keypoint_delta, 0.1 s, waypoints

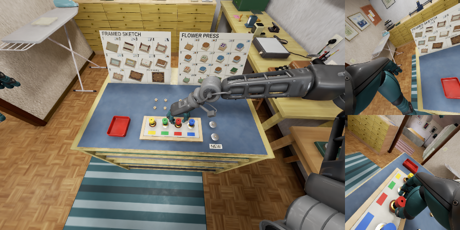R 29 488 273, 0 100 0, -100 0 -2, 33, tips 15 23 124, 24 70 126, 6 71 125, -10 40 66. L -412 218 185, 0 100 0, 41 0 -91, 96, tips 15 12 123, 21 -106 124, 4 -106 125, -13 -107 122. Base. Head -24 58. Camera 1431, 0 85 53, 100 0 0

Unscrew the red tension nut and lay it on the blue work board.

R501501500494499500506499499t500504500i500494500m500495500r500500499 L500500500 B500500500 E502500
